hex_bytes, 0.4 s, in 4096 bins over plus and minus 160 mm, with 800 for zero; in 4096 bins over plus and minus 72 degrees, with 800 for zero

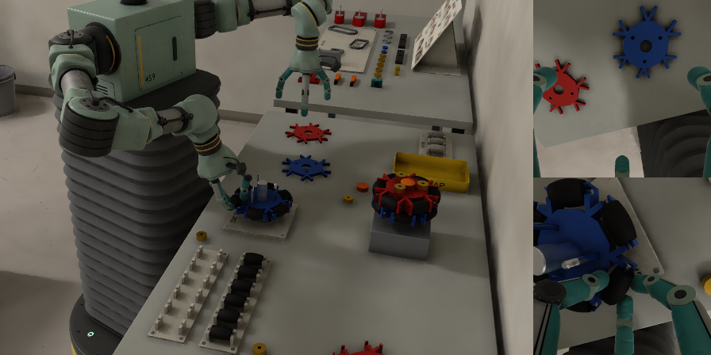R -61 764 1226, 33 94 8, -91 34 -25, 22, tips 0 -23 147, 13 11 148, -13 11 148. L 117 652 1571, 0 100 -1, -2 -1 -100, 139, tips 0 78 147, 67 -39 146, -67 -39 147. Base. Camera 1651, 1 50 87, 100 -2 0

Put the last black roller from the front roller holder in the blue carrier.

800800800800800800C288006FD81A87587582878E86E826800800800800800800060800800800800800800800800800800800800
